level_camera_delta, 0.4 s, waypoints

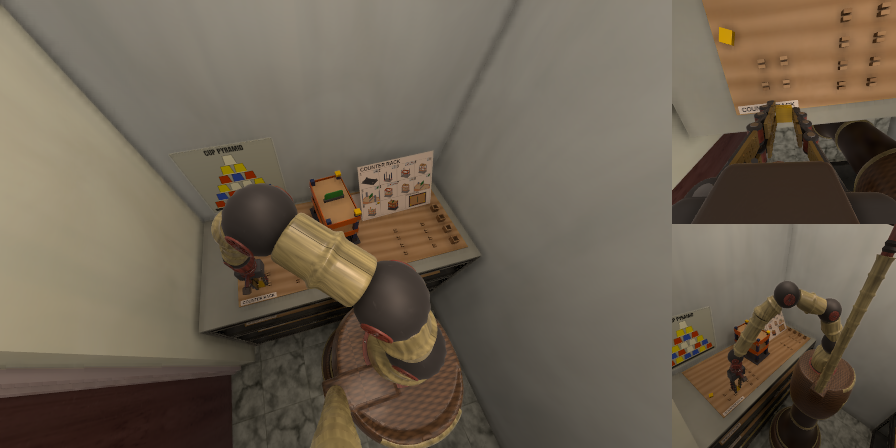R -306 917 287, -1 100 0, 98 1 18, 25. Base. Camera 1053, 0 85 53, 100 0 0

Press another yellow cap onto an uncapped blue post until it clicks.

R604397585500492499475 B500500500
